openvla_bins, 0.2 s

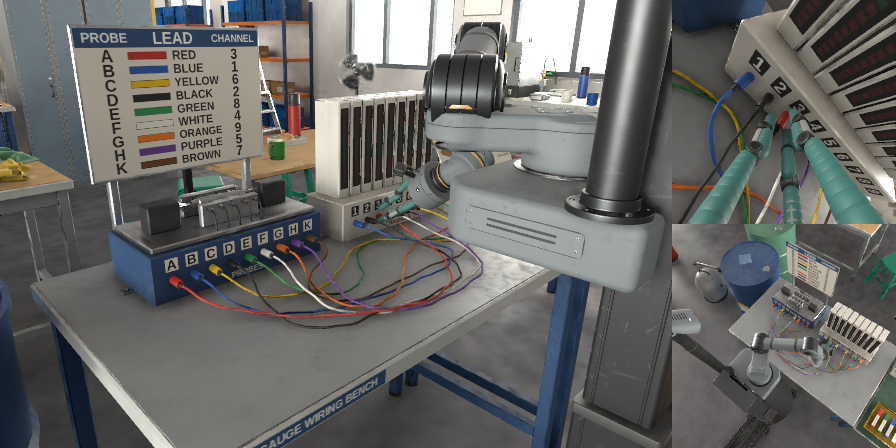R 130 -27 1350, -55 37 75, -41 -90 14, 26. Base. Camera 480, 0 -94 -33

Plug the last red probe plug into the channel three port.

128 128 128 128 128 128 56 128 128 128
